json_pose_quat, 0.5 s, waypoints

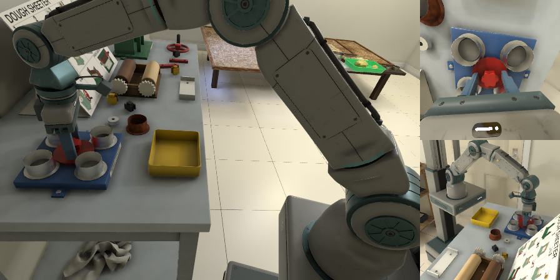R 679 -43 47, 0 1 -100, -48 88 1, 52. Base. Camera 323 329 438, 10 -79 -61, -97 -21 11
{"arm": {"position": [0.679, -0.043, 0.047], "rotation": [0.000, 0.248, -0.969, -0.004], "gripper": 0.052}, "base": [0.000, 0.000, 0.000]}

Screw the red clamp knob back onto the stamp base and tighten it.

{"arm": {"position": [0.679, -0.043, 0.048], "rotation": [-0.004, 0.755, -0.656, -0.003]}}
